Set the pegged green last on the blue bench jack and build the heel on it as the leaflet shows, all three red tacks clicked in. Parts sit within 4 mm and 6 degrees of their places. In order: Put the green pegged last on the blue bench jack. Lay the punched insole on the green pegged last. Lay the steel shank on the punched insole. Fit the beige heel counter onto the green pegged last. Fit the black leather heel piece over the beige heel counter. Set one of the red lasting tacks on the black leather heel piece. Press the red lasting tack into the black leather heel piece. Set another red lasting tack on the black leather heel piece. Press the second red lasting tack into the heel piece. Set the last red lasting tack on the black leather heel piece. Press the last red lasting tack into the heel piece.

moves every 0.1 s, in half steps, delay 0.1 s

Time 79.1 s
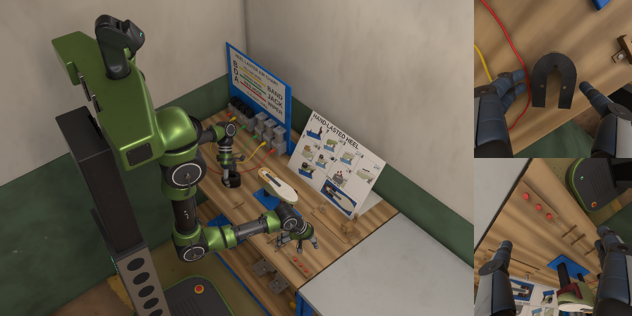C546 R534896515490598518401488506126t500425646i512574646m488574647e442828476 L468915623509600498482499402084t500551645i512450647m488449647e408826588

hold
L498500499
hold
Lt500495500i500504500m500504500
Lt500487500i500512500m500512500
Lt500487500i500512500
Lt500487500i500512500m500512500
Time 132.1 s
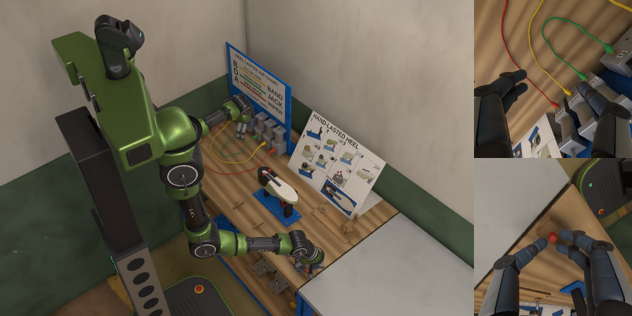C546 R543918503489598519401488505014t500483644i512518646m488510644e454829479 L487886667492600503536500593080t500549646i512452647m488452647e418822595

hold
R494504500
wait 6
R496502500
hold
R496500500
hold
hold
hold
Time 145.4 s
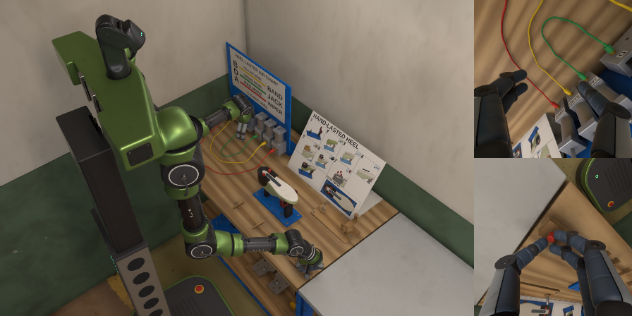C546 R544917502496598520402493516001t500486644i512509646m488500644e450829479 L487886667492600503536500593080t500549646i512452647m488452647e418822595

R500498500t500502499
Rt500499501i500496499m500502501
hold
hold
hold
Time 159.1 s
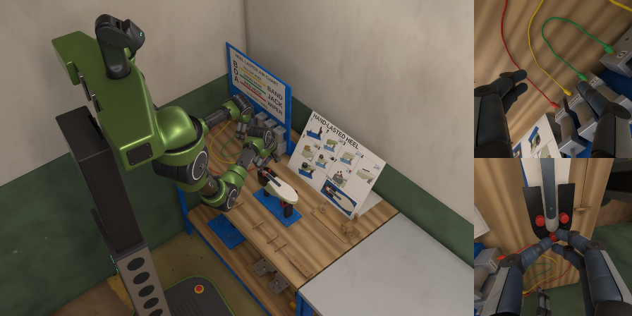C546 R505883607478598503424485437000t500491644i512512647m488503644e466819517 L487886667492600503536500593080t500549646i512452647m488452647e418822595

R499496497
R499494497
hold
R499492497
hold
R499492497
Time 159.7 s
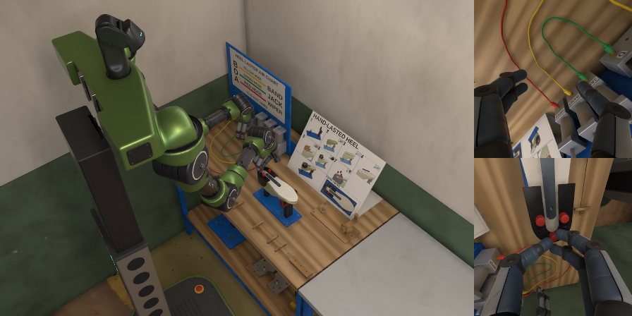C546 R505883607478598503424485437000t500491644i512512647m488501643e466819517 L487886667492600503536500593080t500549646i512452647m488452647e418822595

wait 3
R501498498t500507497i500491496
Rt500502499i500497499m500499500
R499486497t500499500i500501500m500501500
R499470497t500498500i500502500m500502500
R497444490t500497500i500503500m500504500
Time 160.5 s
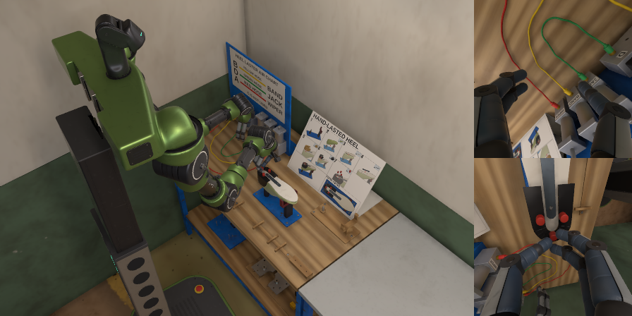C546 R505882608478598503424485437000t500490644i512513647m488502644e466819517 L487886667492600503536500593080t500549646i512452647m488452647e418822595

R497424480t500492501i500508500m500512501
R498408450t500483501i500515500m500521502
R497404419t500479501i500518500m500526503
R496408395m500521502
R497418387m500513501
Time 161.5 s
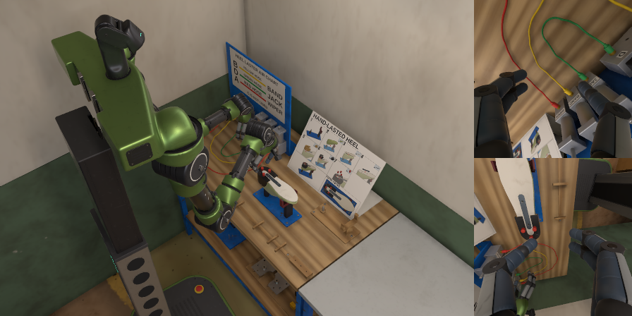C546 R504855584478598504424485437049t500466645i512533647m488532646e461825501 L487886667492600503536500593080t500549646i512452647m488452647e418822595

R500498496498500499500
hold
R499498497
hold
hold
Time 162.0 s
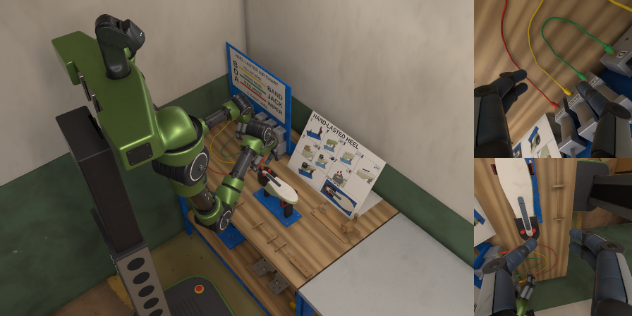C546 R504855584479598503424485437049t500466645i512533647m488533646e461825500 L487886667492600503536500593080t500549646i512452647m488452647e418822595

hold
hold
hold
hold
hold
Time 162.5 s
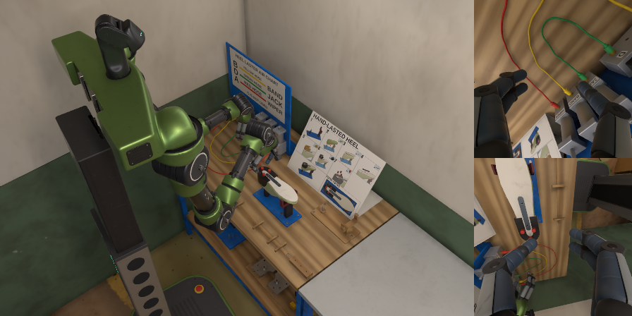C546 R504855584479598503423485437049t500466645i512533647m488533646e461825500 L487886667492600503536500593080t500549646i512452647m488452647e418822595

done
